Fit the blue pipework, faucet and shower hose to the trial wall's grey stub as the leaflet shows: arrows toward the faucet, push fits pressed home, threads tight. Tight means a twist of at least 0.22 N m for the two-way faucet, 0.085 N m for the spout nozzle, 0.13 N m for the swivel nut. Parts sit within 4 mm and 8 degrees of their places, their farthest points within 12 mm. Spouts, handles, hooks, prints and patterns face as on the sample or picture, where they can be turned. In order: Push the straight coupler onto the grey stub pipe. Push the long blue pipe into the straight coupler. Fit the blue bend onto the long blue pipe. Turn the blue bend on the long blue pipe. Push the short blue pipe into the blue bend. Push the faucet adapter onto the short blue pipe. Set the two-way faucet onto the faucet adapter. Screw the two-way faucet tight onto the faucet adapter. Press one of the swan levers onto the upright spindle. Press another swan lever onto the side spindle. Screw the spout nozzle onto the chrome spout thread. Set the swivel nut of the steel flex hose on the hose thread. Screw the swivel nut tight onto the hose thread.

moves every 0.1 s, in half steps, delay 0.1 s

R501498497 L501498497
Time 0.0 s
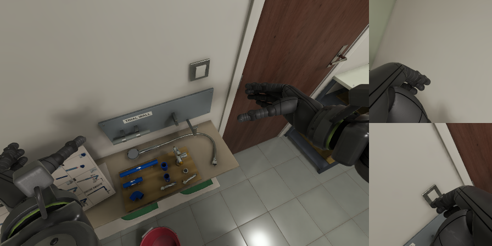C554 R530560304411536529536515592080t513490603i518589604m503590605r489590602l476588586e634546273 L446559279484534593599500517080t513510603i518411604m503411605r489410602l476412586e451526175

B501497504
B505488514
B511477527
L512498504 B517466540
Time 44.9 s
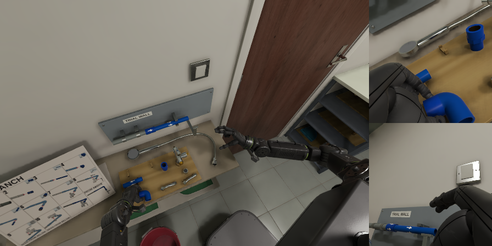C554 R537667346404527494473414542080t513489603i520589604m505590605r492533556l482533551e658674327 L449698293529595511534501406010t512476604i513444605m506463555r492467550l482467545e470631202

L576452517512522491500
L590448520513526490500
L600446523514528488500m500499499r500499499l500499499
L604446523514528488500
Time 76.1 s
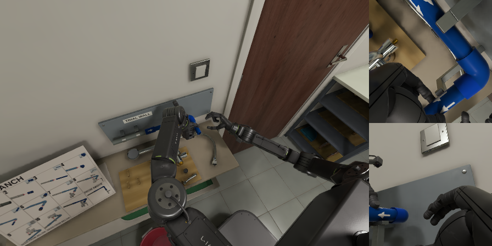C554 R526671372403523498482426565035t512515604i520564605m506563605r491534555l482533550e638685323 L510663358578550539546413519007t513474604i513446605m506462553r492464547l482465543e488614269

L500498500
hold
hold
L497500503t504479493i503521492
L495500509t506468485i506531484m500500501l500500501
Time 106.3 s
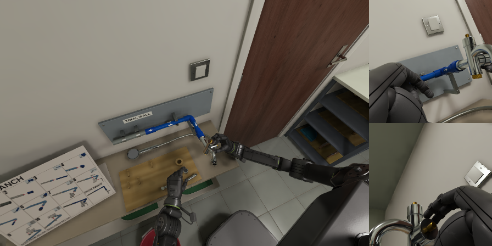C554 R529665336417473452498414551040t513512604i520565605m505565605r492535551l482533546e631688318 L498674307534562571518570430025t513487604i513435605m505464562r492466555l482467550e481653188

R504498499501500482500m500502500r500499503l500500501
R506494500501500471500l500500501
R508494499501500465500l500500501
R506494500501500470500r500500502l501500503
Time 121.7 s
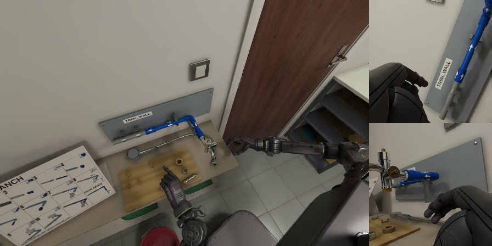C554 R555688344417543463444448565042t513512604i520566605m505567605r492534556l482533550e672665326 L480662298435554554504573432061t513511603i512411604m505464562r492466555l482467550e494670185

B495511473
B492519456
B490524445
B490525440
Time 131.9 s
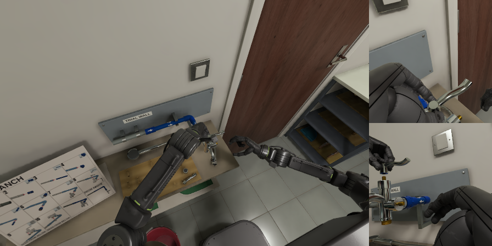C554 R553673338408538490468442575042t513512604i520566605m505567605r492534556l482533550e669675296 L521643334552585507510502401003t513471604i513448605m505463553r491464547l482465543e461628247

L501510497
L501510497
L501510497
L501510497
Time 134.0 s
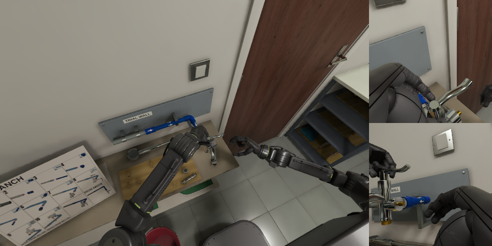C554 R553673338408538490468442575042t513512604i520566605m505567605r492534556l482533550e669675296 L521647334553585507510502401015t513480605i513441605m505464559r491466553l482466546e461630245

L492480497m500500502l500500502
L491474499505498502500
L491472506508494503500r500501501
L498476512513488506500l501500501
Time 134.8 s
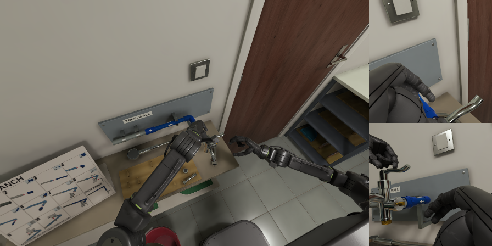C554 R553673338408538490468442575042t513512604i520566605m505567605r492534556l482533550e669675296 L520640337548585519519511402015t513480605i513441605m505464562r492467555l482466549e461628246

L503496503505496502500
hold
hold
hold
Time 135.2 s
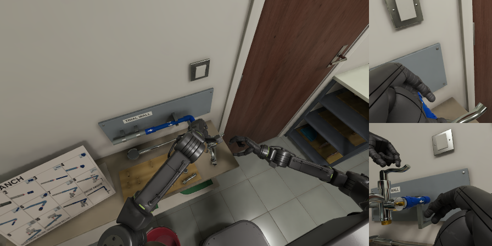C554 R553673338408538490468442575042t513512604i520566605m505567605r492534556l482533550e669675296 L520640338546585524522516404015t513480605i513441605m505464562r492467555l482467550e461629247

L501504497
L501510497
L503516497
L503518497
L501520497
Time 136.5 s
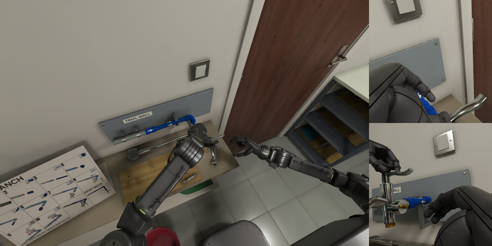C554 R552673337408538490468442574042t513512604i520566605m505567605r492534556l482533550e669675296 L520644337547585525522516404011t520476603i513441605m505464562r492467555l482467550e461631245

Lt485507502
Lt484508501
Lt483509501
Rt500498501i499504501m500496499 Lt482509501
Rt500491501i497511501m499483490 Lt481510501
Rt500484500i495518500m499472473 Lt480510500
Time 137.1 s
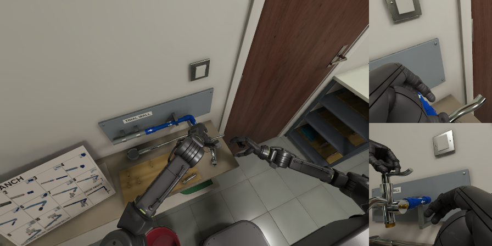C554 R553673337408538490468442574043t513510605i520569606m505564604r492534556l482533550e669675296 L520644337547585525522516404011t518476604i513441605m505464562r492467555l482467550e461631246

Rt500481499i495518498m500476466 Lt479511500
Rt500486498i495511497m501488472 Lt479512499
Rm501499485 Lt479512499
Rm500499492 Lt478513499
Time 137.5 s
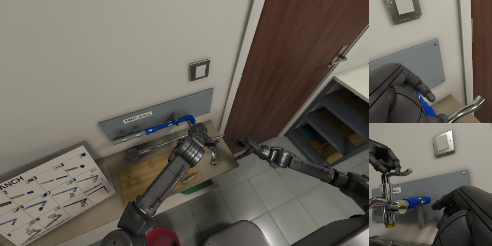C554 R553673337408538490468442574058t513491604i514587605m505537568r492534556l482533550e669675296 L521644337547585525522516404012t516477604i513441605m505464562r492467555l482467550e461631246

Rm500499496
Lt478513498
Rm500500499 Lt477514498
R498502505
Lt477514498
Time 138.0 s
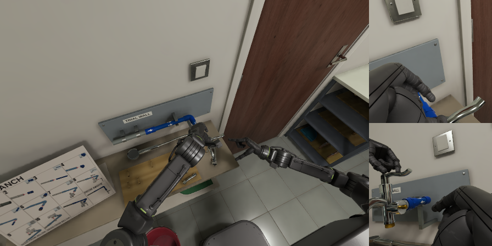C554 R553673337408538490468442574058t513490603i513585605m505537563r492534556l482533550e669675296 L521643337547585524522516404013t514478604i513441605m505464562r492467555l482467550e461631246

hold
hold
Lt477515498
hold
Lt478516498
hold
Lt479516498
Lt480516498
hold
Lt480517498
Lt481517498
hold
hold
Lt482516499
Lt482516499
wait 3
Re503492507 Lt482516499
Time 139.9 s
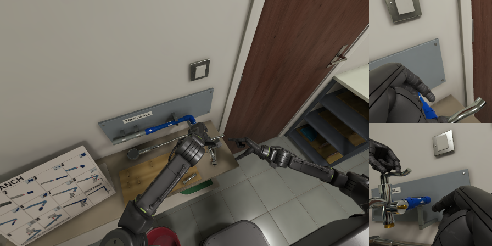C554 R553673337408538490468442575058t513490603i513585605m505537563r492534556l482533550e669675297 L520644337547585524522515404014t515479603i513441605m505464562r492467555l482467550e461631246

hold
R497502503t500507501i500497500 Lt482516500
R491504499497502497500t500513501i500492500 L502528506
R479508491493504494500t500515501i500490500e491494516 L502522506
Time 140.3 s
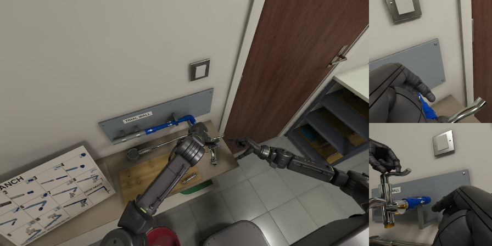C554 R553673337408538490468442575056t513491604i513584605m505537563r492534556l482533550e669674297 L520644337547585524522515404014t515479603i513441605m505464562r492467555l482467550e461631246

R459516480489508489500t500513500i500492499e479494528 L505510507e501496504
R440522468484514483500t500513500i500492499e460500535 L507498506t483516499
R422528456478518478500t500513500i500489500e435512537 L508486503
R411532445474520474500t500505500i500488500 L508478499501502504500t488513498
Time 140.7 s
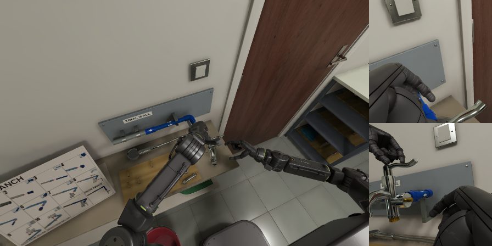C554 R547676334410542492468448579033t513509604i513572605m505537563r492534556l482533550e665673301 L521642338547585524522515404017t511482605i513441605m505464562r492467555l482467550e461629247

R406534438474522472500t500502500i500495500 L518472491502506510500t492510499
R403534435475522469500t500502500i500496500 L526472483502512516500t497506499
R404534437475522469500e362538495 L529476482501514519500t509492501
R404534439473522470500i500497500e355530487 L524486486500512517500t512488501
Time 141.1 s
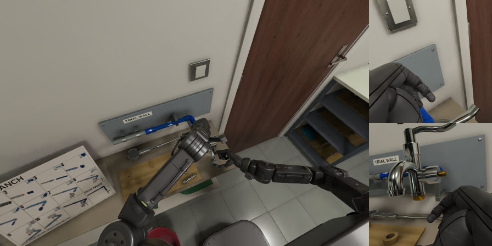C554 R530682325417555495473466590022t513515605i513563605m505537563r492533556l482533550e648680305 L523638338543587523518516403028t500493604i513441605m505464562r492467555l482467550e462627249

R403536440473522470500t500511498i501488497m500500498r500500498l500500499e352520480 L518492491502508510500t510489501
R403536442474522472500t500504499i500496499m500500499r499500500l499500500e353508477 L509498494t505494500
R411532445476522473500t500499500i500503500m500500501l500500501e364500473
R422526451480518476500m500500501r500500501l500500501e381494468
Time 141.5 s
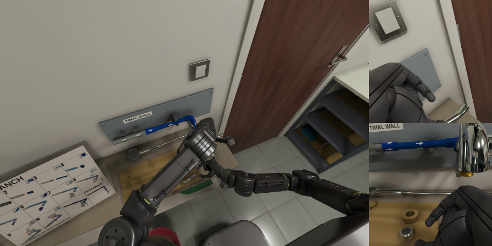C554 R513689315427568495481486597010t513523604i513554604m505537561r492533555l482533549e622684302 L526636336537590521512518402016t512481605i513441605m505464562r492467555l482467550e463624251

R445520464484514483500e413492470
R464512476489510489500
R484506487493506494500
hold
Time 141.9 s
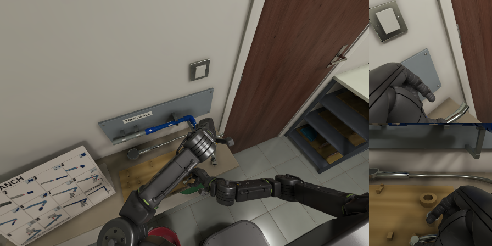C554 R501693308435576494490499599017t513518604i513561605m505537562r492533556l482533550e605683297 L526636336538590521512518402015t512480605i513441605m505464562r492467555l482467550e463624251

hold
hold
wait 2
L504500500
L506498500
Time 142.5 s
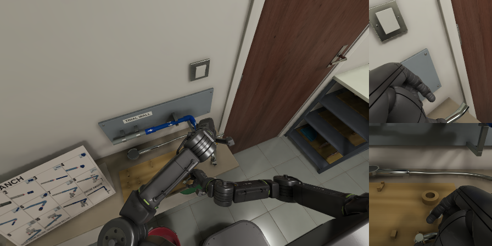C554 R500694307436577494491500600018t513518604i513561605m505537562r492533556l482533550e603683296 L526637336538590521512518402015t512480605i513441605m505464562r492467555l482467550e463625251

hold
L504498499
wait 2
R500504500502500499500
R497510499502502499500e495492509
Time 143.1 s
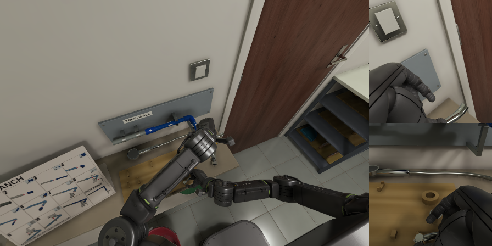C554 R500694307436577494491500600018t513518604i513561605m505537562r492533556l482533550e603683296 L526636336538590521512518402015t512480605i513441605m505464562r492467555l482467550e463624251

R495518498502504499500e491486516
R492524497502506499500e489482520
R491528499e488484518
R493528499t500503500i500499500e490488513
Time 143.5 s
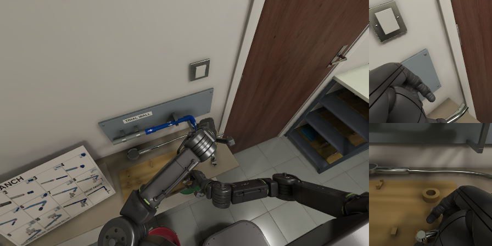C554 R499697307436577496493499600018t513518604i513561605m505537562r492533556l482533550e602681298 L526636336538590521512518402015t512480605i513441605m505464562r492467555l482467550e463625251

R496522500t500505500i500497500e492488512
R497514499e494490511
R499506498t500504500i500497500e495492509
Rt500504500i500497500
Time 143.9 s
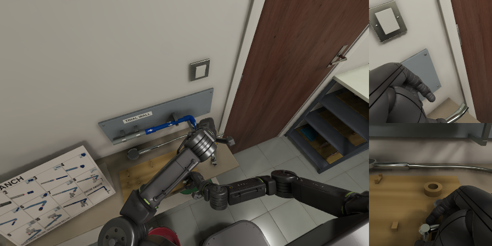C554 R498701307437577497494499600013t513522604i513559605m505536562r492533556l482533550e601679300 L526636336538590521512518402015t512480605i513441605m505464562r492467555l482467550e463624251

Ri500497500
Rt499503500i499497500
R502500499500500500500t499503500i499497500
Rt500504500i500497500
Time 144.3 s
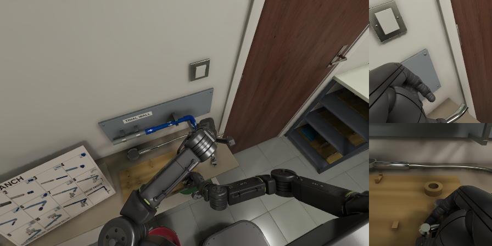C554 R498701307437577497494499600007t513526604i513556605m505536562r492533556l482533550e600678301 L526636336538590521511518402015t512480605i513441605m505464562r492467555l482467550e463625251

Rt500504500i500496500
Rt500501500i500499500
Rt501508498i501493498m500500499r500500499l500500499
Rt502515494i503485494m500500497r500500497l500500498
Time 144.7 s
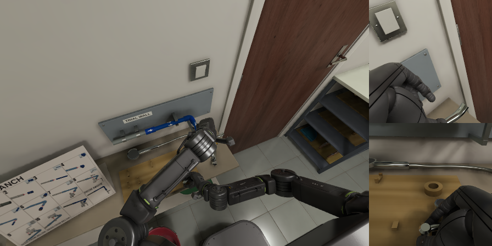C554 R498701307437578497494499600005t512527605i513554606m505536562r492533556l482533550e600678301 L526636336538590521512518402015t512480605i513441605m505464562r492467555l482467550e463625251

Rt502520491i503481492l501500498
R502500499t502519492i503482493m500500497l501500498
Rt502517494i503485495m500500497r500500498l501500498
Rt501514495i502488496r500500498
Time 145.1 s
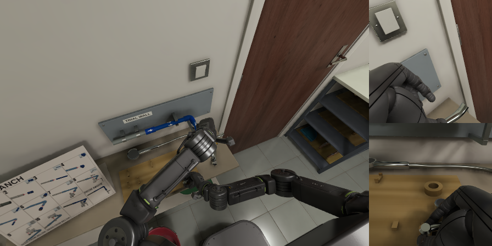C554 R498701307437577497494499600003t513528604i513552604m505537559r492533553l482533548e600678301 L526636336538590521512518402015t512480605i513441605m505464562r492467555l482467550e463625251

Rm500500497r500500498l500500498
Rt501508498i500492498r500500498l500500498
Rm500500498r500500498
Rm500500498r500500498l500500498
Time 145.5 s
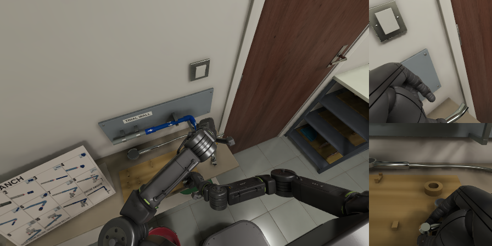C554 R498701307437577497494499600003t513528604i513553605m505537556r492533551l482533546e601678301 L526636336538590521512518402015t512480605i513441605m505464562r492467555l482467550e463625251

R502496499r500501498
R502492499e496490512
R505484502499500503500t501509497m500501499l500501499e502488516
R514476507497500508500
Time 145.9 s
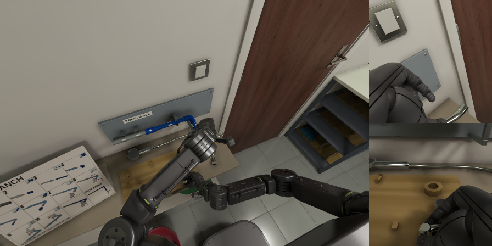C554 R498701307437577497494499600004t513528604i513553605m505537554r492534548l482533544e600678301 L526637336538590521512518402015t512480605i513441605m505464562r492467555l482467550e463625251

R528466517490502519500m500501499r499501499
R543462528484502530500
R559460541476504542500
R572460551473504550500t501510497i502489497r500501499l500501499e617518518
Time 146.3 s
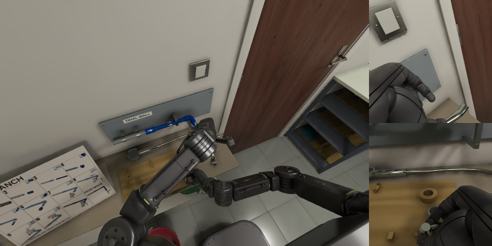C554 R501696309430571494494503600004t513528604i513553605m505538553r491535548l482534543e606678304 L526636336538590521512518402015t512480605i513441605m505464562r492467555l482467550e463625251

R581460556468504556500t501513496i502487496e627514511
R583460555470504559500t501515495i502485495e627510501
R583460555468504560500t502517494i503484494r500501500
R582458553468506560500t502518493i503482493
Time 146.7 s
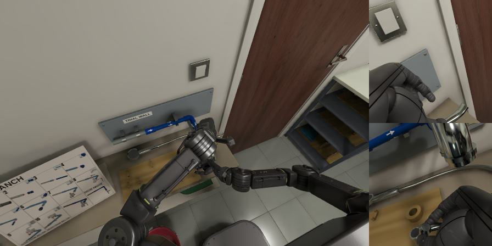C554 R513688319411543485493519598004t513529604i513553605m505538553r491536547l482535543e628681306 L526636336538590521512518402015t512480605i513441605m505464562r492467555l482467550e463625251

R580458554467506558500t502519492i503481492
R578458555467508558500
R575458554467508558500
R571460549466508559500
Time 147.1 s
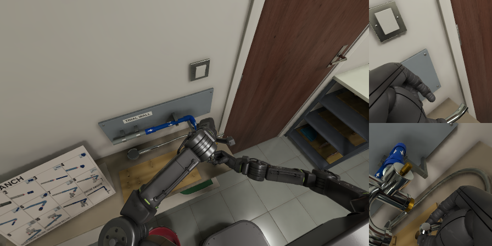C554 R527679328402506484487535593003t513529604i513553605m505538553r492536547l482535542e646682301 L527636336538590521511518402015t512480605i513441605m505464562r492467555l482467550e463625251

R558458543466508559500e521530435
R543460539467510556500e496538431
R523462530470510553500e471540434
R508468520474508547500e459536445
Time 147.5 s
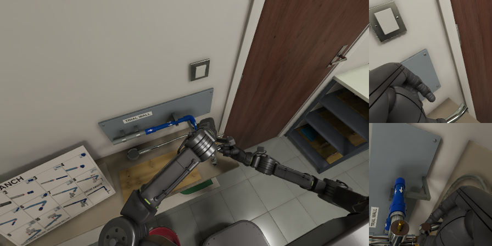C554 R538671337405469491476547585003t512529604i513553605m505538553r492536547l482535542e652686291 L527636336538590521511518402015t512480605i513441605m505464562r492467555l482467550e463625251

R501476513480506536500e460526460
R499484507486504525500e470518473
R499490503t502512496i502487495e481510486
Rt501507498i501492497e491504495
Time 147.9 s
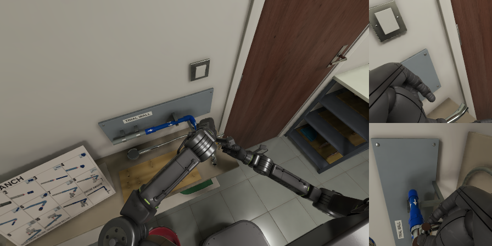C554 R539665340415447500468552579003t512529604i513553605m505538553r492536547l482535542e646691284 L526636336538590521512518402015t512480605i513441605m505464562r492467555l482467550e463625251

hold
hold
hold
hold
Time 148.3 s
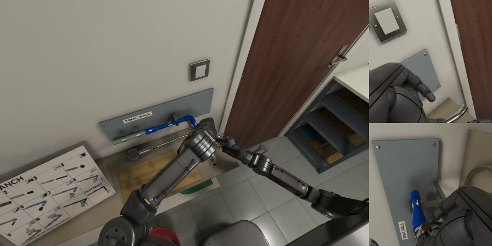C554 R539665340416445501467552579004t513528604i513553605m505538553r492536547l482535542e645692283 L527636336538590521511518402015t512480605i513441605m505464562r492467555l482467550e463625251

hold
R501498497
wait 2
R499496498499500496500
R499492498497498488500
R497490497497496486500
R493492494498496490500
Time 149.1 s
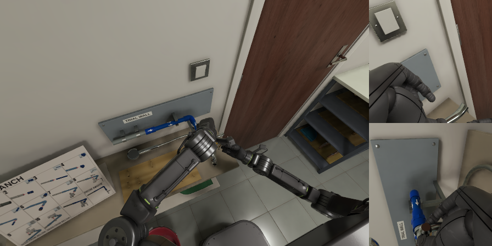C554 R538665340415448501468554578004t513528604i513553605m505538553r492536547l482535542e645692283 L527636336538590521512518402015t512480605i513441605m505464562r492467555l482467550e463625251

R491498493
R489498494
R489498494
R489498494
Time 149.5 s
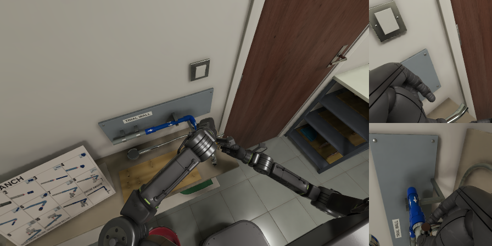C554 R537664340413451500469556577004t513528604i513553605m505538553r492536547l482535542e645691285 L527637336538590521512518402015t512480605i513441605m505464562r492467555l482467550e463625251

R491498493
hold
hold
Rt502510497i502489497
